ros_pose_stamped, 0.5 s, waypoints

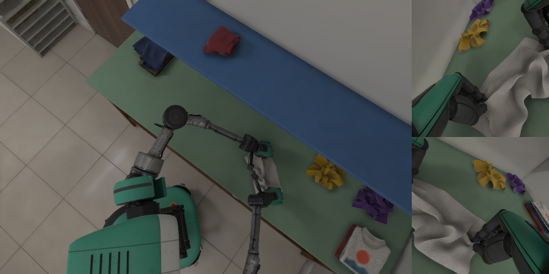R 622 93 25, 0 0 -100, 100 1 0, 0, tips 15 36 123, 21 47 125, 5 46 124, -12 47 122, -28 49 109. L 632 282 26, 1 0 -100, -97 23 -1, 0, tips 16 -41 122, 23 -52 126, 3 -46 125, -13 -47 122, -27 -49 109. Base. Camera 312 106 1219, 5 27 -96, 98 -19 0
right_pose: {position: {x: 0.6217, y: 0.0928, z: 0.0255}, orientation: {x: 0.704, y: 0.710, z: -0.001, w: 0.002}}
right_gripper: {position: 0.0000}
right_thumb: {thumb_x: 0.0149, thumb_y: 0.0365, thumb_z: 0.1233}
right_index: {index_x: 0.0214, index_y: 0.0474, index_z: 0.1247}
right_middle: {middle_x: 0.0045, middle_y: 0.0458, middle_z: 0.1244}
right_ring: {ring_x: -0.0122, ring_y: 0.0468, ring_z: 0.1219}
right_little: {little_x: -0.0281, little_y: 0.0493, little_z: 0.1095}
left_pose: {position: {x: 0.6316, y: 0.2823, z: 0.0256}, orientation: {x: -0.622, y: 0.783, z: -0.003, w: 0.002}}
left_gripper: {position: 0.0000}
left_thumb: {thumb_x: 0.0158, thumb_y: -0.0412, thumb_z: 0.1224}
left_index: {index_x: 0.0227, index_y: -0.0521, index_z: 0.1262}
left_middle: {middle_x: 0.0031, middle_y: -0.0458, middle_z: 0.1248}
left_ring: {ring_x: -0.0127, ring_y: -0.0471, ring_z: 0.1217}
left_little: {little_x: -0.0272, little_y: -0.0489, little_z: 0.1087}
base: {forward: 0.0000, left: 0.0000, turn_left: 0.000}

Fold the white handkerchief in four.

right_pose: {position: {x: 0.6056, y: 0.0893, z: 0.0854}, orientation: {x: 0.717, y: 0.696, z: 0.028, w: 0.017}}
right_thumb: {thumb_x: 0.0209, thumb_y: 0.0744, thumb_z: 0.1023}
right_index: {index_x: 0.0178, index_y: 0.0258, index_z: 0.1125}
right_middle: {middle_x: 0.0051, middle_y: 0.0357, middle_z: 0.1186}
right_ring: {ring_x: -0.0122, ring_y: 0.0469, ring_z: 0.1219}
right_little: {little_x: -0.0280, little_y: 0.0492, little_z: 0.1095}
left_pose: {position: {x: 0.6261, y: 0.2844, z: 0.0846}, orientation: {x: -0.596, y: 0.803, z: -0.016, w: 0.024}}
left_thumb: {thumb_x: 0.0206, thumb_y: -0.0743, thumb_z: 0.1032}
left_index: {index_x: 0.0174, index_y: -0.0250, index_z: 0.1122}
left_middle: {middle_x: 0.0057, middle_y: -0.0358, middle_z: 0.1185}
left_ring: {ring_x: -0.0127, ring_y: -0.0473, ring_z: 0.1217}
left_little: {little_x: -0.0276, little_y: -0.0493, little_z: 0.1087}
base: {forward: -0.0001, left: 0.0001, turn_left: 0.000}
